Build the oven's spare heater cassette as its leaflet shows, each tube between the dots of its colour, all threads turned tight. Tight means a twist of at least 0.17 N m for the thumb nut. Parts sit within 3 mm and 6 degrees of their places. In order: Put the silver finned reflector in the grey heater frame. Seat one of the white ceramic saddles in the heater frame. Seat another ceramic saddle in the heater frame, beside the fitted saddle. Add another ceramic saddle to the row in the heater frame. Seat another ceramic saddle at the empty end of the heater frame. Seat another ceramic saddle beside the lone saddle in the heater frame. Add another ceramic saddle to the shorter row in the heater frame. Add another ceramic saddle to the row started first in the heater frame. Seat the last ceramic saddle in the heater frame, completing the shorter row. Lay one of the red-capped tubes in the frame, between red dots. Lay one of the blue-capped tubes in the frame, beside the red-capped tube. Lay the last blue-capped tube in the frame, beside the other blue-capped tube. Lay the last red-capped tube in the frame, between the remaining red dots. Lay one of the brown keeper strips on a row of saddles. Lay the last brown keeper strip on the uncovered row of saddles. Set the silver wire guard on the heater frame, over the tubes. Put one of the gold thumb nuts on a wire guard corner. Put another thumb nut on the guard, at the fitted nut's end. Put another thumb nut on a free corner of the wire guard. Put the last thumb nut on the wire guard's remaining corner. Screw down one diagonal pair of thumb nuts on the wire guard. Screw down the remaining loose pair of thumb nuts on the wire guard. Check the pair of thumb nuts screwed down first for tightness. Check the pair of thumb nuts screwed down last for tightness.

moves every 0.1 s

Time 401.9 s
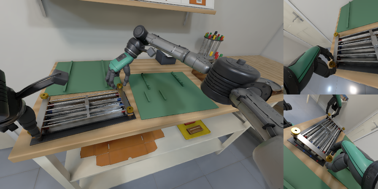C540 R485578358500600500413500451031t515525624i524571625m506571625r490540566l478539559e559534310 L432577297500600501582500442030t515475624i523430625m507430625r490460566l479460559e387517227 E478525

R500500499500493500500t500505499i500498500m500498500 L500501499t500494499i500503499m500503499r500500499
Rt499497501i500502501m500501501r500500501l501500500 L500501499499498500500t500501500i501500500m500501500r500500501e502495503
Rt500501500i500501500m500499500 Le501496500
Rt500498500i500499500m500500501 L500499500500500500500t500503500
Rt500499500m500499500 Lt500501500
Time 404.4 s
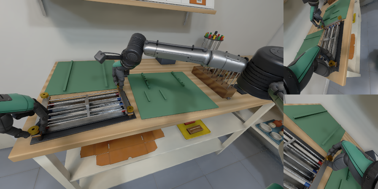C540 R485577359499600500460500592016t515530624i524560625m506562625r490540557l479541552e577525307 L433577297500600500438500422017t515470623i523438624m506438623r490458557l478458551e379525204 E478525

R501499502500549499500 L502500500500550500500
R501500502500553499500t503522493r500501499l500501499e457492507 L502500500499554500500
R501500502500556499500 L502500499499557500500
R502499502500556499500e447493502 L501500498499558500500
R502499501500556499500r500502499 L501500498499558500500
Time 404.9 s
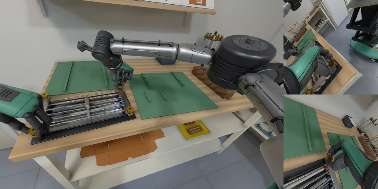C540 R485578359499600500550501587016t514530625i524559625m506562625r490541556l478542551e557522310 L433577297500600501400500506017t515470623i523438624m506438623r490458556l478458551e382528221 E478525

R502499501500557499500e444503496 L501500498499558501500
R502500500499557499500t504522493i499493497m500493497e443501491 L501500498499558501500e524499547
R502499499499556499500t505521493 L501500498499558502500
R502498499500548499500t505517495i499495498m500495498e450508486 L501499498499550502500e523496533
R502499498499534499500t505515496i499496499m500495498 L500499498498535502500
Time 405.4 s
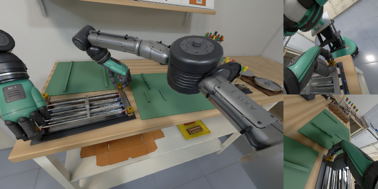C540 R486578359500600501599500514016t514530624i524559624m506563625r490543556l478542551e530525305 L433577296501600501445500584016t516470623i523438624m506439623r490458556l478458551e393528241 E478525

R501498498499519499500t502507498i499498499m500498499 L500499498498519502500t499491497i500504499m500502499
R501498499t499500500i500499500m500499500 L501499498499508501500t499500500i500501500m500499500
R501497499t499499500i500500499m500501500 L501498498t500501500i500499500
Rt500499500i500501500m500502500 Lt500501500i500498500m500498500
R500498499500490500500t500499500i500502500m500502500 L500499498500490501500t500501500i500497500m500497500
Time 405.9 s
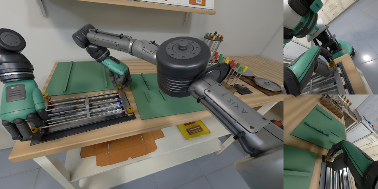C540 R486577359500600500600500504020t514527625i524560624m506564625r490543556l478542551e524525303 L433577296501600500454500589021t516473624i523436624m506437623r490458556l478458551e396528244 E478525

R500499499500473500500t500498500i500503501m500503500e529482510 L500499499500472501500t500501499i500497500m500497500e489499485
R500499499500459500500t500492499i500510500m500508500r500498504l500499503 L500499499500458501500t500506500i500493501m500493501r500500503l501502502
R501499499499451500500t501493499i500511500 L501499499500451500500t500507500m500493501r500501504l500501503
R500499499499447500500t501494499i500509500r500498507l501498506e550482507 L501498499500447500500i500495501r501503505l501502505e478500461
R500500499499445500500t501498500l500499504 L501499500500445500500t500502500i500497500m500497501r500501506l500501503
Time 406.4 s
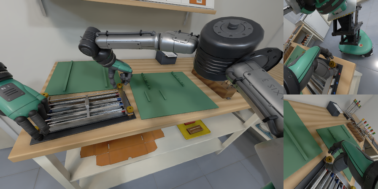C540 R485577360500600500567500574037t515520624i524572625m506572625r490541561l478540555e543516307 L433577296499600500405499530036t515480624i524429625m506429624r490460561l478460555e387528232 E478525

R500500498499445500500t501500500l500500503e552490501 L501499500501444500500l501502504e481497453
R500501498499445500500r500500502l500500502 L500500500501444499500t500499501m501499501r500499503
R499500499499445501500r500500502e550501497 L500499500501445499500r500500502l501501503
R499500499499446501500 L500499501501446500500r500500502
R500499499500448501500r500500502l500500501 L500499501501447500500
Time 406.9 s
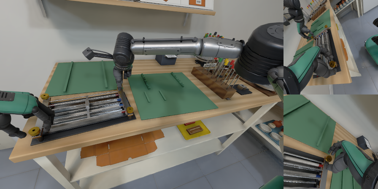C540 R485577359501600500476500597037t515520624i524572625m506573625r490541565l478540558e568515307 L433577297499600499422499438037t515479625i524427625m507427625r490460566l479461559e380527210 E478525

R500501499500450501500e531513496 L500500500501449500500
R499500500499451501500 L500499500501451500500e499493486
R499501500499452500500l501499501 L500499501501452500500
R500500500499453501500 L500499501501453499500
R500499500499453501500e496529506 L500499501501453500500
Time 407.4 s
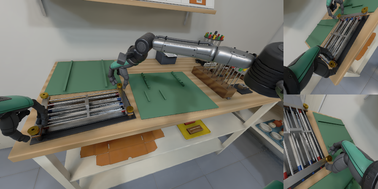C540 R485577359501600501415501553037t515520624i524572625m506573625r490541566l479539559e579522305 L433577297500600500488500401037t515479625i524427625m507427625r490460566l479461559e379524204 E478525

R500500500499451501500e485535509 L499499501500451500500
R500501500499448501500 L499500501500448500500e511481541
R500501500499446500500 L499501501500446500500
R500499500500449501500t500503500i500497500m500497500 L499500500500449501500t500497500i500503500m500503500
R500500498500462501500i500499500m500499500 L499500499499463501500t500495499i500501500m499502499e516490537
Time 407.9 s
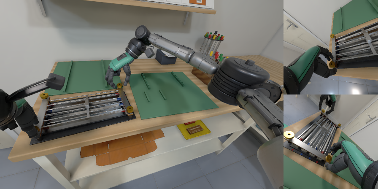C540 R485577359499600500408499460035t515521624i524571625m506571625r490541566l479539559e563534310 L433577297500600501575501433034t515478625i524429625m507429625r490460566l479461559e385517223 E478525

R500501499500478500500t500499500i500501500 L499501499499478500500t500498500i500499500m500501500
R500500499500490499500t500499500i500501500 L500501499499489500500t500498499i500500501m500501500
R500501500t500507499i499496500m500496499r500500499l500500499 Lt500493499i500503500m500503500r500500499l500499499
Rt500502500i500497500m500498500r499500500l500500501 Lt499500500i500503500m500501500r500501500l500500501
Rt500505500i500498500m500497500l500500499 Lt500501500r500501500
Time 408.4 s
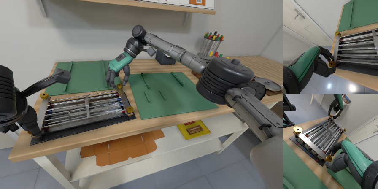C540 R485578359500600500415500448029t515525624i524569625m506569625r490540566l479539559e555535311 L432577297500600500583500445029t515474624i524431625m506431625r490460566l479461559e388516229 E478525

Rt500497501m500501501r500500501l500500501 Lt500503500r500500501l500500501
Rt500501500i500499500m500499500 Lt500502500
R500500499500499500500t500501500i500497500m500497500 L500500500500499500500t500497500i500504500m500504500r500499500
R501500500500496500500t500508500i500492500m500495500 L500500500500495500500t500491500i500509500m500509500
R501500500500493500500t500509500i500491500m500495500 L500500500500491500500t500497500i500501500m500501500r500500499
R500499500500492500500t500503500i500496500m500495500 L500499500500489500500t501491498i499503499m500503499r500500498l500500498
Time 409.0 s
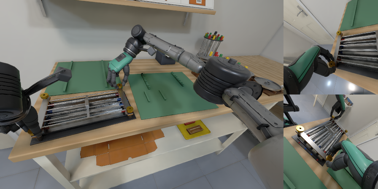C540 R485578359500600500418500443019t515529625i524562626m506564625r490540566l479539560e553535311 L432577297500600500588500452022t515473625i524436625m506435625r490460566l479461560e389516231 E478525

R500499499500493500500t500498500i500501500m500495500 L499500500500490500500t502484495i499505498m499504497r500500497l501500497
Rt500502499i500498499m500499499 L499500500500494500500t502480493i499508497m499508496r500500497
R500500500t500512497i499494498m500497498r500500498l500500498 Lt502482494r500500497l501499497
Rt501518495i499492498m500496497r500500497l501500497 Lt502480494i499506498m500507498r500500497
R500500500500506500500t500511497i499495499m500496498 L499499501500506500500r500500497l500500498
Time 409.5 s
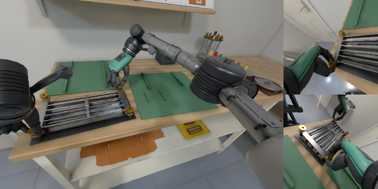C540 R485578359500600500421500439017t515530624i524561625m506563625r490540564l479539558e551534311 L433577297500600500591500458017t515470624i523439624m506437624r490460561l479460555e390516233 E478525

R499500500500525500500t501512497i499494499m500495498r500500497l501501497 L499499501500526500500r500500497l500500498e488500478
R499500500501544499500t501514496i499493498m500494498r500500497 L500499501500545500500l500500498
R499500500501555500500t501515496l500500498e560494493 L500499500500555500500r500499497l500499498
R499501500500556501500t501517495i498491497m500493498r500500497l500500498 L500499500501557500500m500507497l500499498
R499500501500553501500t502519494i498491497m500492497l500500498 L500499500501555500500e485515452
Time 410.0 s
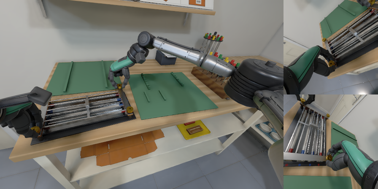C540 R485578359501600500401501516016t515531624i524561625m506562625r490540560l479540554e574533308 L433578297500600499532499405016t516469624i523439624m506437624r490459558l478459552e382520216 E478525

R499500501500550501500t502520493i498490497r500500497l500501498 L500499500501551500500t500482494r500499498
R500501501500548501500r500501497l500501498 L500499500501549500500l500499499
R500501502500547500500t503521493l500501498 L500499501501548500500
R500500502500547500500t503520493e492492502 L500500501501547499500t499482494m500508497r499499499
R500500502501547500500i497490496r499501499l500501499 L500500501500547499500
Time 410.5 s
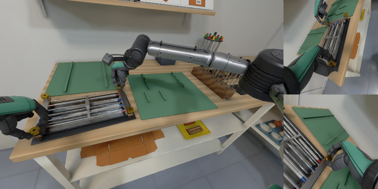C540 R485578359500600500445500584015t515531624i525560625m506562625r491541557l478541552e579526307 L433578297500600499450499414016t516469624i523439624m506437624r490458556l478458551e379526204 E478525

R500500502501548500500 L501499501500548500500
R501500502500552499500 L501500500500552500500
R501500502500555500500r500501499e455493508 L501500500500556499500
R501500502500557500500e450491505 L501500500500558499500
R502499502500558499500 L501500500499559499500
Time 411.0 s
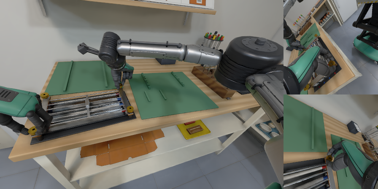C540 R485578359499600500534500594016t515530624i524560625m506562625r490542556l478542551e562522310 L433577296500600501400500490016t516469624i523439624m506438624r490458556l478458551e381528217 E478525

R502499501500558499500e443500499 L501500500499559500500t498482494r500499500
R502500501500558499500e443502495 L501500500499559500500
R502500500500558499500e442500490 L501500499499558501500e525495545
R502499500499557500500t503520493i499492497m500494497 L501500499499557501500
R502498500500545500500t503518495i499493498m500495498e455507486 L501499499499546501500
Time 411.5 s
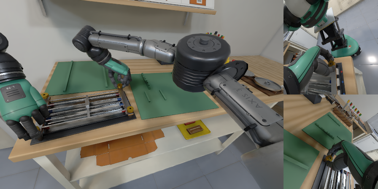C540 R486578359500600500598500522016t514530624i524560625m506562625r490542556l478542551e533523306 L433577296501600501439500579016t516469624i523439624m506438624r490457556l478458551e392528239 E478525

R502499499499530500500t504515496i499494498m500495498 L501499499499530501500t498484494i500504499m500506497
R502498499500515500500t502506499i499498500m500498500 L502499499499515501500t499493498i500502500m500503499
R502498500t501500500i499500500m500499500 L502498499t500501500i500499500m500499500
Rt500499500i500501500m500501500 Lt500501500
R501498500499498500500t500499500i500502500m500502500e499496499 L501498499500499500500t500501500i500498500m500498500
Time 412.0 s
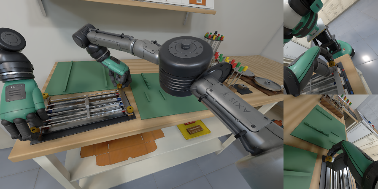C540 R486577359500600501600500503020t513527625i524560625m506563625r490542556l478542551e525525304 L433577296500600500455500589020t516472624i523438624m506437624r490457556l478458551e396528244 E478525

R500499499499484500500t501499500i500503500m500503500e514488504 L501499499500484500500t499501500i500497500m500497500e493497491
R500499499499467500500t501498499i500506500m500505500r500500501 L501499499500466500500t499504500i500495500m500495500
R501499499499454500500t501493499i500510500m500508500r500498503l500500503 L501499499501453501500t499507500i500492501m500493501r500500503l500500503
R500499499499448500500t501493499m500507500r500498506l501498505e549480508 L501499499501448500500t500507500m500494501r500501504l500501504e477500464
R500500499499446500500i500506500r500499504l500499503 L501499500501446500500t500504500i501495501r500502507l501503505
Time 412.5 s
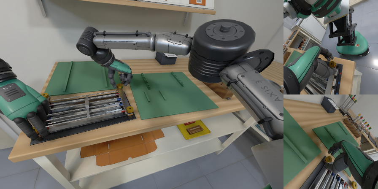C540 R486577360500600500575500566036t515520624i524571625m506572625r490540560l479541555e541517307 L433577296499600500409499541035t515479624i523430625m506429625r490458559l478459554e388528234 E478525

R500500499499445500500t501499500r500500503l501498505e550487503 L500499500500445499500i501497500m500498500l501502505
R499500499499445501500r500500502 L501500500501444499500r500500503l500500503
R499500499500445501500e551498498 L500500501501444500500i500499500r500500502l500500502e486498454
R499500498500446501500r500500502l500500502 L500499501501445500500r500500502l500500502
R500500498499447500500r500500502 L500498500501447499500l501500501
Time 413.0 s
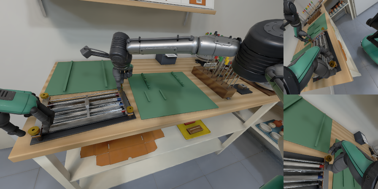C540 R485577359501600500487500599037t515520624i524572625m506573625r490541564l479539559e566514307 L433577297499600499415499447037t515480624i524427625m506427625r490459565l478461559e380527212 E478525

R500500499499448500500r500500502l500500501e536511495 L501499500501448499500l501500501e496495470
R500500500499450501500r500500502 L501499501501450500500r500501501
R499500500499452501500 L501499501501452500500
R500500500499453501500 L500500500501453500500e501492501
R499500500499453501500 L499500501501453500500
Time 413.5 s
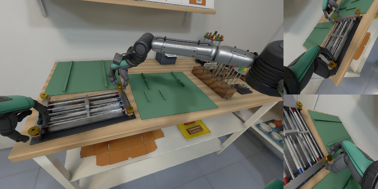C540 R485577359501600501416501554037t515520624i524572625m506573625r490540566l479539560e579521305 L433577297500600500486500401037t515480624i524428625m506427625r490460566l479461559e379524204 E478525

R499499500499452501500e492532507 L499499501500452500500
R500500500499450501500 L499499501500449500500
R501501500499447501500 L498499501500447500500e514482545
R500500500499445501500i500501500 L498500501500445500500t500499500
R499500499500454501500t500501500i500500501 L498500500500454501500e519484544
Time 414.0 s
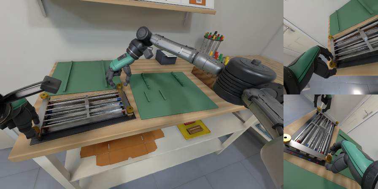C540 R485577359500600500405500467038t515520624i524573625m506573625r490540566l479539560e566533310 L432577297501600501569500428037t515479624i524428625m506427625r490460566l479461559e384517221 E478525

R500501498500469500500t500506500i500498500m500497499 L500501499499469501500t500493499i500503500m500503499r500500499l500500499
R501500499501483499500t500502500i500498500m500497500 L500501499499483501500t500497500i500502500m500502500r500500501l500501500
Rt500503500i500498500m500498500 Lt500495500m500502500r501500500
R500500500500498500500t500509498i499494499m500495499r500500498l500500498 L500501500500498500500t501489498i499505499m500505499r500500498l500500498
Rt500501500i500499500m500499500r500499500l501500500 L500500500t500499500i500501500m500501500r499500500l501500500
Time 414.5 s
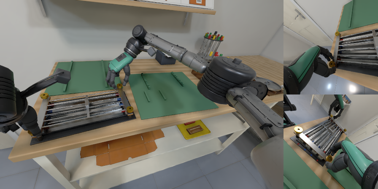C540 R486578359500600500415500448026t515527623i523568625m506568625r490540565l479539559e556534311 L432577297500600501583500445026t515473624i523432625m506432624r490460565l478461558e389515230 E478525

Rt500508499i500496499m500496499r500500499l500500499 Lt500493498i500504499m500503499r499500499l500499499
Rt500496502i501502501m500502501r500500501l500500501 Lt500503501i501498501m500498501r500500502l500500502
Rt500497501m500501501 Ll500500501
R499500500500498500500i500496501m500497501 L499500500499497500500i500503501m500504501
R499500500500495500500 L499500500499492500500i500510500m500510500
R499500500500493500500i500493500m500495500 L500500500500488500500t500492498i499503499m500502499r500500499
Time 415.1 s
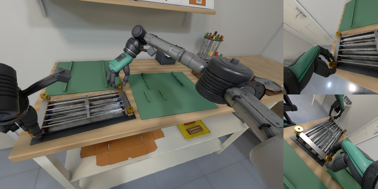C540 R485578359500600500416500445026t515524624i524565626m506566626r490540566l478539559e554534311 L432577297500600500586500449026t515476625i524435626m506435625r490460566l478461560e389515231 E478525

R500499500500493500500i500494500m500495500 L500500499500486500500t500495500i500502500m500501500r500500499
R500499500500495500500t500502500i500498500m500499500 L500500499500490500500t500498500i500501500m500501500
Rt500508499i499496499m500497499r500500499l500500499 L499499500500495500500t501491498i500506499m500506499r500500499l500500499
Rt501516496i499493497m500495497r500500497l501500497 Lt502483495i499510497m500509497r500500497l501500497
Rt502522494i498489496m499491496 Lt502478493i498510497m500509496
